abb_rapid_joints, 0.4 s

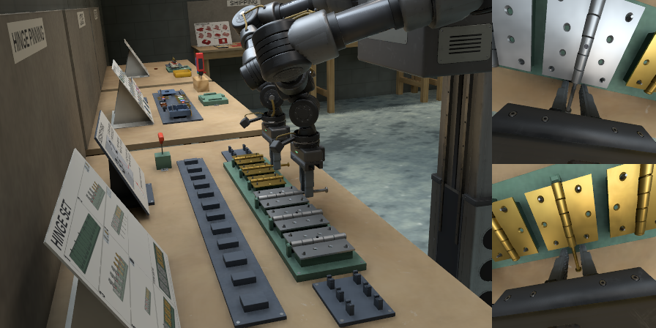R joints 75 42 -119 121 -60 -29 -19, 346 -280 37, 0 0 -100, 6 -100 0, 22. L joints 75 -13 -118 99 -68 -18 25, 318 -42 37, 0 0 -100, 7 -100 0, 22. Torso joints 923. Base. Camera 652 1134 514, -14 -94 -31, -98 17 -6
T_ROB_R: MoveAbsJ [75.1,41.8,-119.3,121.3,-60.2,-29.3,-18.9], vmax, fine, tool0;
T_ROB_R: g_MoveTo 22.3;
T_ROB_L: MoveAbsJ [74.8,-12.7,-117.8,98.5,-68.0,-18.1,25.2], vmax, fine, tool0;
T_ROB_L: g_MoveTo 21.6;
Set_torso [922.9];
Set_base [0.0,0.0,0.0];

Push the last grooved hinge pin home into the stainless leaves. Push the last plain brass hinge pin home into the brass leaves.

T_ROB_R: MoveAbsJ [73.5,42.4,-122.0,127.6,-60.3,-35.2,-14.3], vmax, fine, tool0;
T_ROB_L: MoveAbsJ [72.5,-16.1,-118.6,103.9,-71.0,-21.8,34.4], vmax, fine, tool0;
Set_base [0.1,0.0,0.0];
